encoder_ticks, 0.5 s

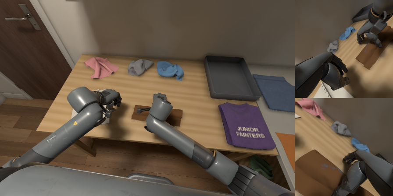R joints 17 17 -57 99 -13 -73 65, 503 13 18, 6 0 -100, 100 4 6, 96, tips 17 -11 122, 29 104 124, 6 105 125, -18 105 122. L joints -13 45 -23 135 18 -65 28, 436 211 91, 1 0 -100, -96 27 -1, 14, tips 17 -31 124, 25 -62 124, 6 -62 124, -14 -62 121. Torso joints 666. Base. Head 8 55. Camera 121 10 650, 57 8 -82, 14 -99 0
2242,2245,1394,3173,1906,1214,2782,96,17,-11,122,29,104,124,6,105,125,-18,105,122,1898,2561,1789,3587,2248,1308,2364,14,17,-31,124,25,-62,124,6,-62,124,-14,-62,121,666,0,0,2048,2138,2674

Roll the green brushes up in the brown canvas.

2225,2250,1386,3190,1891,1209,2788,96,17,-11,123,29,104,124,6,105,125,-18,105,121,1898,2562,1790,3587,2248,1308,2364,14,17,-31,123,25,-62,124,6,-62,125,-14,-62,121,666,0,0,2048,2139,2674
